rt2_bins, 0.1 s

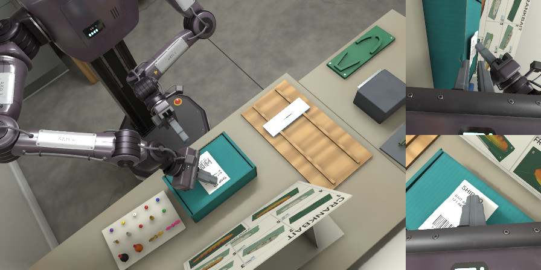R 639 -79 96, 51 40 -76, 62 -79 0, 0. L 485 -49 108, 97 -10 -21, 21 -2 98, 12. Base. Camera 985 -203 1067, -43 18 -88, 67 72 -17

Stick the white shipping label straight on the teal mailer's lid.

0 128 128 128 128 128 128 255 128 128 128 128 128 128 227 128 128 128
